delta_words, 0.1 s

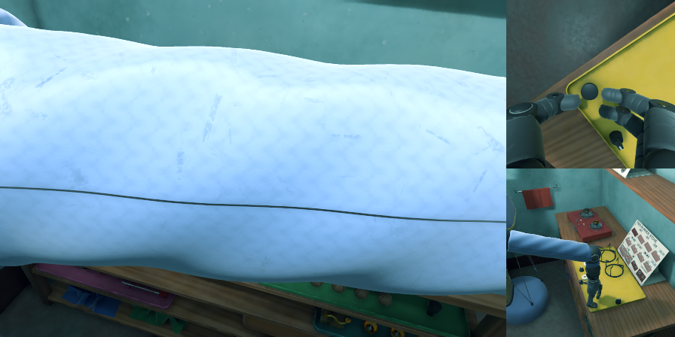R 421 621 499, -1 100 1, -60 -1 80, 30, tips 0 -27 159, 15 26 160, -15 25 160. Base. Camera 677, 3 61 79, 100 -5 0

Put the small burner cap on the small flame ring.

R right 1 down 6 near 1 open 1t500500500i500500500m500500500 B500500500
